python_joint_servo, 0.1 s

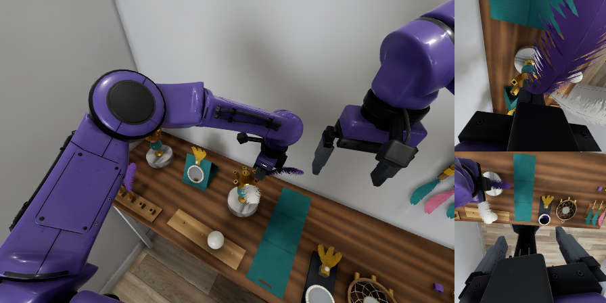R joints 150 39 60 110 100 108 -157, 401 -139 447, 0 0 -100, 0 -100 0, 94. L joints 121 -1 48 78 -30 -81 -23, 527 12 225, 4 15 -99, -97 25 0, 5. Torso joints 824. Base. Camera 128 19 740, 66 17 -73, 24 -97 0
right.servo_j([2.618, 0.685, 1.045, 1.913, 1.750, 1.888, -2.741])
right.gripper.move(0.094)
left.servo_j([2.103, -0.014, 0.837, 1.365, -0.522, -1.416, -0.393])
left.gripper.move(0.005)
torso.move(0.824)
base.move(0.000, 0.000, 0.000)

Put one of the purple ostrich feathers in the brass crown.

right.servo_j([2.618, 0.686, 1.044, 1.914, 1.750, 1.888, -2.741])
left.servo_j([2.096, -0.009, 0.831, 1.369, -0.533, -1.404, -0.401])
